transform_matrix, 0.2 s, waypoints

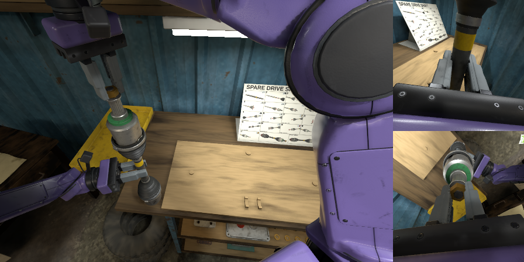R 473 4 530, 2 1 -100, -43 90 0, 23. L 476 1 241, -16 -99 0, -99 16 -1, 25. Base. Head -23 45. Camera 129 -32 715, 65 -28 -71, -40 -92 0
right matrix: -0.904 -0.427 0.016 0.473 -0.427 0.904 0.010 0.004 -0.019 0.002 -1.000 0.530; gripper: 0.023
left matrix: -0.014 -0.988 -0.155 0.476 0.002 0.155 -0.988 0.001 1.000 -0.014 0.000 0.241; gripper: 0.025
base: 0.000 0.000 0.000
head: -0.409 0.785

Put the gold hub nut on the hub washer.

right matrix: -0.904 -0.427 0.016 0.469 -0.427 0.904 0.010 0.005 -0.019 0.002 -1.000 0.532; gripper: 0.000
left matrix: -0.019 -0.988 -0.154 0.474 0.013 0.154 -0.988 0.001 1.000 -0.021 0.010 0.246; gripper: 0.015
head: -0.407 0.785
